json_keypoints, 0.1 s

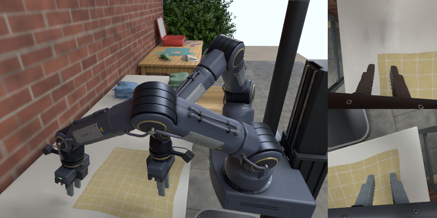R 324 252 920, -5 8 -100, 17 98 7, 26. L 633 278 889, 21 0 -98, -11 -99 -2, 26. Base. Camera 214 729 1457, 19 -87 -46, -98 -19 -3
{"right": {"points": [329.5, 242.5, 1039.1, 319.6, 229.5, 918.0, 327.5, 274.5, 921.2]}, "left": {"points": [608.5, 278.3, 1006.7, 630.9, 255.3, 888.8, 636.0, 301.4, 889.9]}, "base": [0.0, 0.0, 0.000]}

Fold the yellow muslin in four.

{"right": {"points": [325.4, 270.4, 1010.0, 316.3, 253.6, 889.3, 321.7, 299.0, 891.3]}, "left": {"points": [611.7, 279.5, 989.0, 634.6, 256.9, 871.0, 638.5, 303.2, 872.1]}, "base": [0.2, 0.2, 0.000]}
